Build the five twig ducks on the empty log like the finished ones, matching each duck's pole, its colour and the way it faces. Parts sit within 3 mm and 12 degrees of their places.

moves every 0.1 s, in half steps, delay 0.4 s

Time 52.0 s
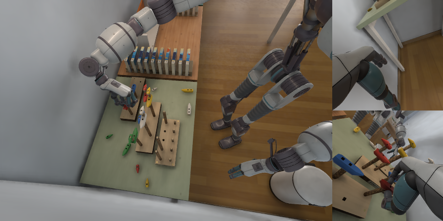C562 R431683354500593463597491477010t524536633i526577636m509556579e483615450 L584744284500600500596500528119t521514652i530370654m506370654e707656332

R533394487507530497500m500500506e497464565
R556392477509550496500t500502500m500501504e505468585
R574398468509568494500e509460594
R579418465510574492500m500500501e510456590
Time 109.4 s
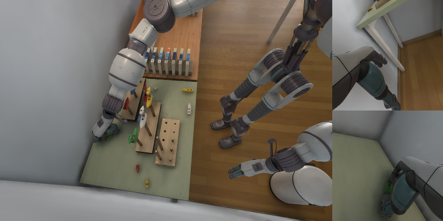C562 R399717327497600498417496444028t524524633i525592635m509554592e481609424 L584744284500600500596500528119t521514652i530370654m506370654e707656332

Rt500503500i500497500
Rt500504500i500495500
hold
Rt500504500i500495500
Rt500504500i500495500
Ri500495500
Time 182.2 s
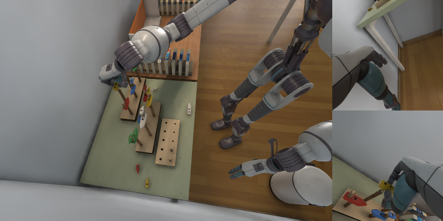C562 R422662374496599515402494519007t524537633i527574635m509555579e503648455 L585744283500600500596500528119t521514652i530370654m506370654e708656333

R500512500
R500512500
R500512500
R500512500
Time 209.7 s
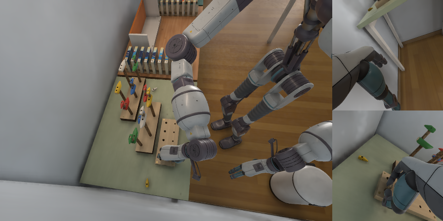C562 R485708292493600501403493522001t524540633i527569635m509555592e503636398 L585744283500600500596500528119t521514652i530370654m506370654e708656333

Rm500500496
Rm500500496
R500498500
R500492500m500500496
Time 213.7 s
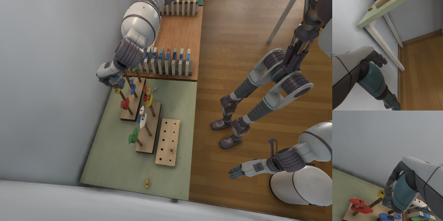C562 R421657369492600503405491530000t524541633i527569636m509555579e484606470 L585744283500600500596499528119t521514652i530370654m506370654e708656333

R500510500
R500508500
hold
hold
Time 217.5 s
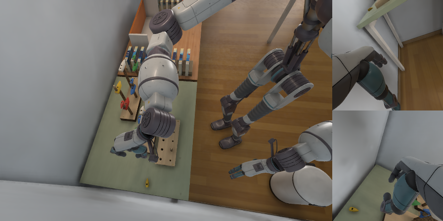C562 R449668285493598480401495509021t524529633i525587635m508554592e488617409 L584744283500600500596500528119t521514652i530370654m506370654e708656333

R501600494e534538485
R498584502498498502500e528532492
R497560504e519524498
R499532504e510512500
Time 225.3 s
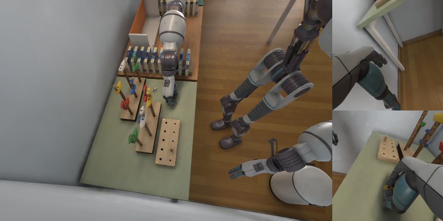C562 R492717380520597486460495408002t524540633i527570635m509556578e510617513 L585744283500600500596500528119t521514652i530370654m506370654e708656333

R500476502500512500500t500494500i499508499m500499503
R504464503504526503500t500491500i498512499m500499507
R504460503505540507500t500491500i498513500m500501509
R504466503506554509500t500490502i498512501m500500508
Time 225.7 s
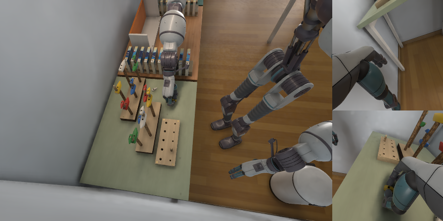C562 R492717380520597486459495409005t524538633i527572635m509556578e511617513 L585744283500600500596500528119t521514652i530370654m506370654e708656333

R502480502508566510500t500492503i499509500m500500507e554570503
R502492500511576508500t500496501m500499505e547582481
R500496500512584509500t500499499m500500504e538594457
R500498500513588507500t500501498i500501500
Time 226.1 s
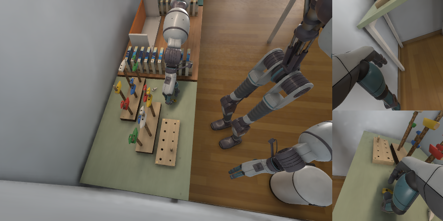C562 R492710380514598485441496419021t524529633i525585635m509555586e520624518 L585744283500600500596500528119t521514652i530370654m506370654e708656333

R502502500515590505500
R500506498518586504500e513602390
R500508498516576501500
R501508496514560501500
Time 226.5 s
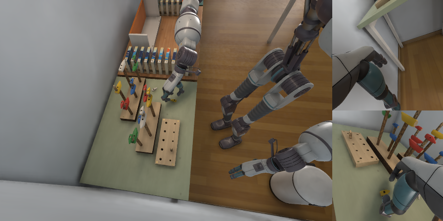C562 R491707381502599487408497462029t524524634i525592635m509554592e528642511 L585744283500600500596500528119t521514652i530370654m506370654e708656333

R502506498510538500500
R502504498508520500500
hold
hold
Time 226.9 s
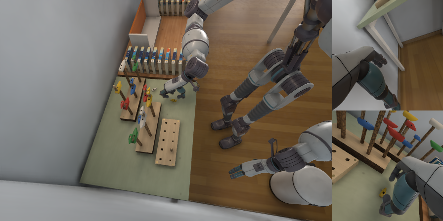C562 R491708381496600495401497512029t524524633i525592635m509555593e531656496 L585744283501600500596499528119t521514652i530370654m506370654e708656333

hold
R500512500500500500500e498498500
R500524500500502500500e502502498
R500532500e507506497
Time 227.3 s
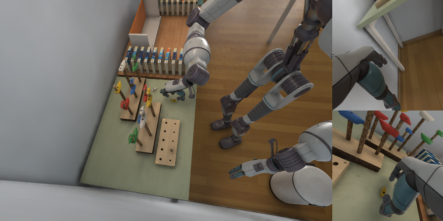C562 R491709381496600501405496530029t524524633i525592635m509555593e532662487 L585744283500600500596500528119t521514652i530370654m506370654e708656333

R502532498e509506498
R500524500
R500516500
hold
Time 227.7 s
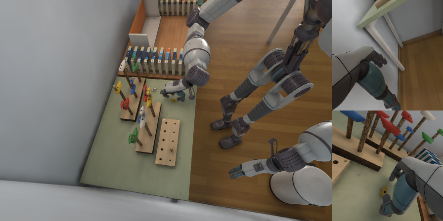C562 R491712381496600501405496531029t524524633i525592635m509555593e532663487 L585744283500600500596500528119t521514652i530370654m506370654e708656333

hold
hold
Rt500503500i500497500
Rt500504500i500495500
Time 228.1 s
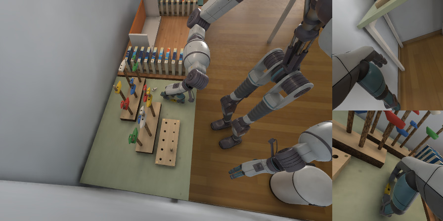C562 R491717381496600501405496531028t524524633i525592635m509555593e534663487 L585744283500600500596500528119t521514652i530370654m506370654e708656333

Rt500504500
Rt500504500i501495500
Rt500503500i501495500
Rt500503500
Rt500498500i499500500
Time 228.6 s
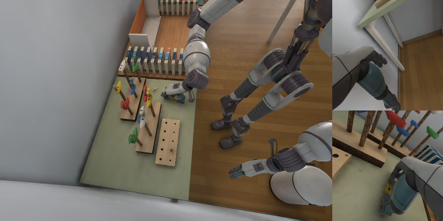C562 R491717381496600501405496531023t524528633i525588635m509555593e534663487 L585744283500600500596500528119t521514652i530370654m506370654e708656333

Rt500500499i500498499m500500499
Rt500502499i500496498m500499496
Rt500504499i501495498
Rm500500496
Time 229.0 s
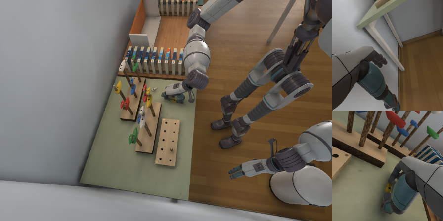C562 R491717381496600501405496531020t524530633i526585635m509555593e534663487 L585744283500600500596500528119t521514652i530370654m506370654e708656333

Rt500505499i501494498m500500496
Rm500500496
Rm500500496
Rm500500496
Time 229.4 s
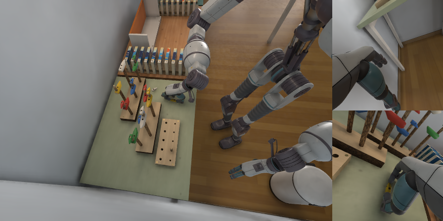C562 R491717381496600501405496531019t524530633i525585635m509554589e534663487 L585744283500600500596500528119t521514652i530370654m506370654e708656333

R500498500
R500492500i501493498m500500496
R500474500
R500450500
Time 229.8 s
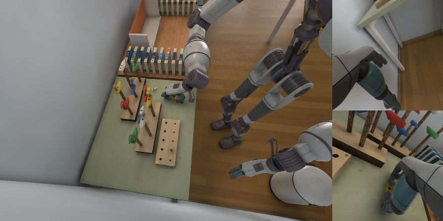C562 R491717381496600501405496531018t524531633i525585635m509554584e534663487 L585744283500600500596500528119t521514652i530370654m506370654e708656333

R500424500m500501498e478486497
R500408500e471482494
R498398500e465480491
R494394499500496500500e462478488
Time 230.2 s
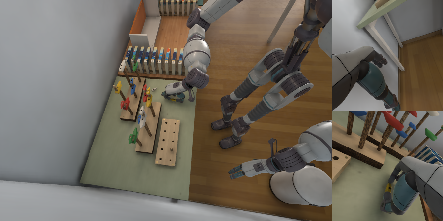C562 R491711381496600501405496531018t524531633i525585636m509554580e533662487 L584744283500600500596500528119t521514652i530370654m506370654e708656333

R477394493502484500500e452464496
R449394489502464500500e442444512
R420392483502444502500e435418536
R398394479500428502500e437400556
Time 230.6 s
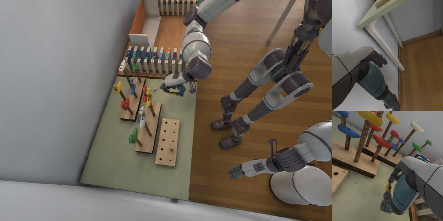C562 R491694381496600501405496531018t524531633i525585636m509555579e528660486 L585744283500600500596500528119t521514652i530370654m506370654e708656333

R383394476499418504500e444388564
R377400474497412504500e454390562
R379418475495412505500e467404552
R384442476493418503500
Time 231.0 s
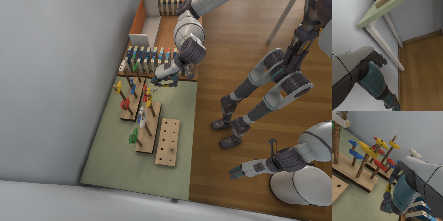C562 R479672379494600501400494502018t524531633i525585636m509555579e517649488 L585744283500600500596500528119t521514652i530370654m506370654e708656333

R390464479491424502500
R398482479491430502500e473452501
R404494482491434502500e466456485
R406500482492438500500e462468466
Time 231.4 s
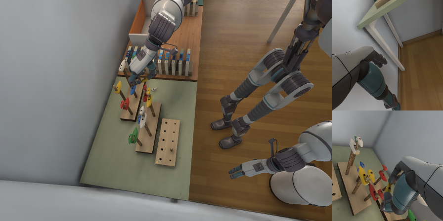C562 R455654373492600498417492444018t524531633i525585636m509555579e506627499 L585744283500600500596500528119t521514652i530370654m506370654e708656333

R408500483492440500500
R422500484494448501500
R449498487496466501500
R477500493498484502500
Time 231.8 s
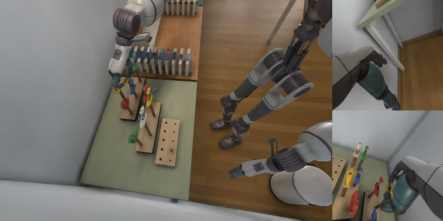C562 R432651369495599491459490410018t524531633i525585636m509555579e497615496 L585744283501600500596499528119t521514652i530370654m506370654e708656333

hold
R500500502
hold
hold
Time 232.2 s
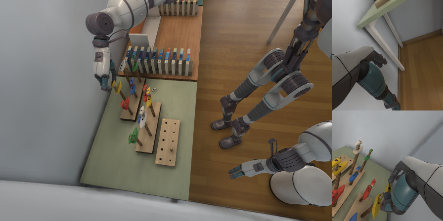C562 R421651366498599487484487402018t524531633i525585636m509555579e492614486 L584744283501600500596499528119t521514652i530370654m506370654e708656333

hold
hold
R500504500500498500500
R500508500498498500500
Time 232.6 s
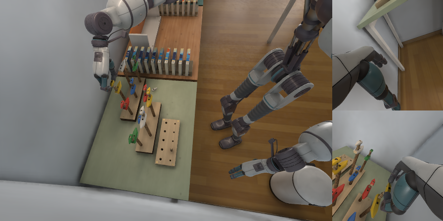C562 R421651366498599487484486402018t524531633i525585636m509555579e492614486 L585744283500600500596500528119t521514652i530370654m506370654e708656333

R500512500498498500500
R498512500
R498512500t500503500i501492497m500501500
R500512500
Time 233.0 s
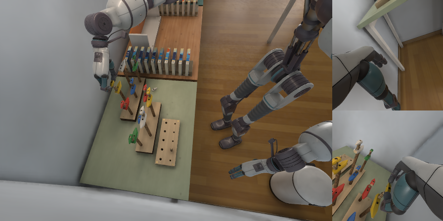C562 R421651366498599487485486402018t524531633i525585636m509555579e492614486 L585744283500600500596500528119t521514652i530370654m506370654e708656333

R502514500
R500512500
R500514500
hold
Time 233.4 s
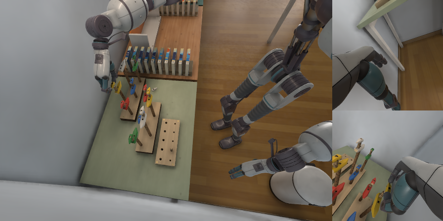C562 R421654366498599486485486402019t524531633i525585636m509556579e493616486 L585744283500600500596500528119t521514652i530370654m506370654e708656333

R500506500
R500500500
hold
hold
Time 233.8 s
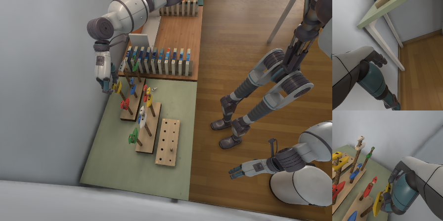C562 R421657366498599486485486402019t524530633i525585636m509556579e493617485 L585744283500600500596500528119t521514652i530370654m506370654e708656333

Ri501493497
Rt500502500i501497499
R500498500t500499500i500501500
hold
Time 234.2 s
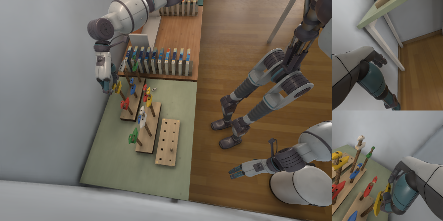C562 R421657366498599486485486402019t524531633i525585636m509556579e493617485 L585744283500600500596500528119t521514652i530370654m506370654e708656333

Rt500499500
Rt500499500i500501500
Rt500498500i500502500
R500496500t500495500i499506500m500500501
R500488500i499506499m500499506
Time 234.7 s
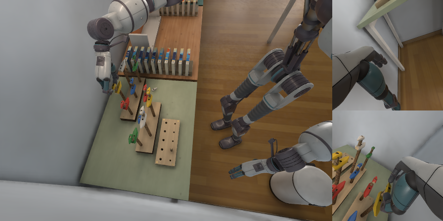C562 R421656366498599486485486402021t524530634i525586636m509556579e493617485 L585744283500600500596500528119t521514652i530370654m506370654e708656333

R500476500i499504499m500498509
R500468500m500498509
R500468500m500500507
R500474500m500500505
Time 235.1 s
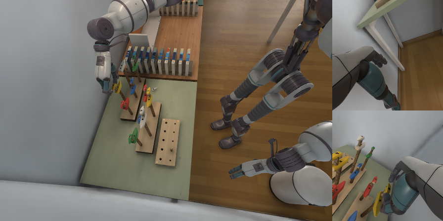C562 R421655366498599486485486402027t524525634i525591636m509556580e493617486 L585744283500600500596500528119t521514652i530370654m506370654e708656333

R500486500m500500504
R500494500
Re500492502
hold
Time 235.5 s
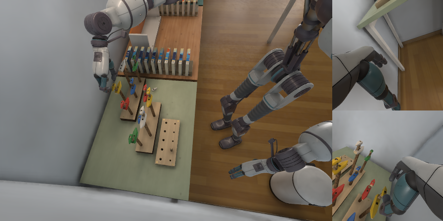C562 R421650366498599486485486402028t524524634i524592635m509554590e492615486 L585744283500600500596500528119t521514652i530370654m506370654e708656333

hold
R507500495t500502500i500498500
R515492487500502500500t500506500i501495500
R536478467502504500500
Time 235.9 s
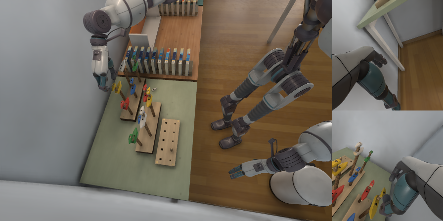C562 R421648366498599486485486402028t524524634i524592635m509554593e492613486 L584744283500600500596500528119t521514652i530370654m506370654e708656333

R557470444502508500500i501495500
R579464423502512498500t500502500i500497500
R592468413502514498500t500499499
R597476408502514498500t500498500
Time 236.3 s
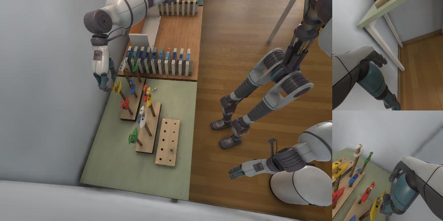C562 R423648364498599486484486402023t524527634i525589635m509554593e492613486 L584744283500600500596500528119t521514652i530370654m506370654e708656333

R597490408504514499500t500501500e482502451
R597502408504514499500t500501500i500498500m500500499e483508443
R597512406502514498500t500501500i500500501m500501500e485518434
R597532406502514498500t500501500i500501500
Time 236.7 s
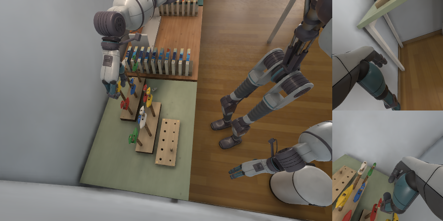C562 R442640346497599488475488404020t524529633i525585635m509554593e489613480 L585744283500600500596500528119t521514652i530370654m506370654e708656333

R597556408502514498500i500501500m500500501
R597580408502514500500
R592596409502512500500
R582606421502512498500
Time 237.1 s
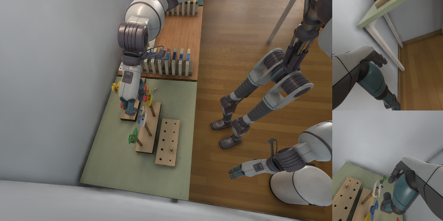C562 R459642329497600491466490407018t524530633i525584636m509554592e486614471 L585744283501600500596499528119t521514652i530370654m506370654e708656333

R564608438502510498500
R540608463e533556468
R520608482500502502500e531546490
R505608495e532542505
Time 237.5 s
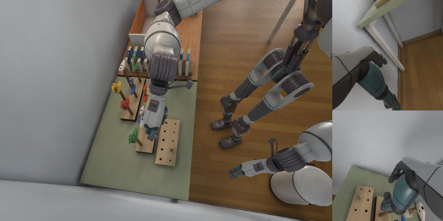C562 R478659310497600493457492410018t524531633i525585635m509554593e488626453 L585744283501600500596499528119t521514652i530370654m506370654e708656333

R500608500e533544507
R497592504e527536508
R500578502e523530505
R500550502e516518503
